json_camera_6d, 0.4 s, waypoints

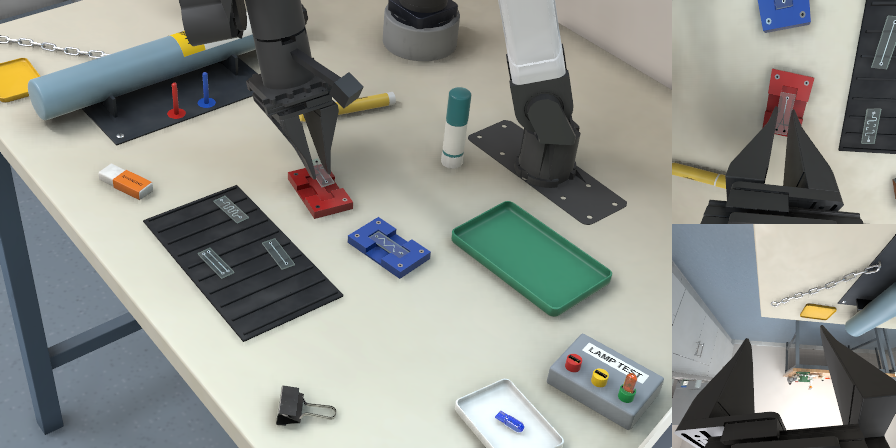R -321 -404 1393, -47 85 23, 78 53 -34, 75. L -19 -63 1177, 17 85 50, -91 33 -25, 14. Camera 747, 3 -76 -64
{"right": {"position": [-0.321, -0.404, 1.393], "rotation": [0.415, -0.021, 0.910, 0.778, 0.526, -0.343], "gripper": 0.075}, "left": {"position": [-0.019, -0.063, 1.177], "rotation": [0.380, 0.413, -0.828, -0.910, 0.330, -0.253], "gripper": 0.014}}

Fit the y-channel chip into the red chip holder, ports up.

{"right": {"position": [-0.321, -0.404, 1.393], "rotation": [0.415, -0.020, 0.910, 0.778, 0.526, -0.343], "gripper": 0.075}, "left": {"position": [-0.019, -0.061, 1.182], "rotation": [0.382, 0.417, -0.825, -0.910, 0.325, -0.257], "gripper": 0.012}}
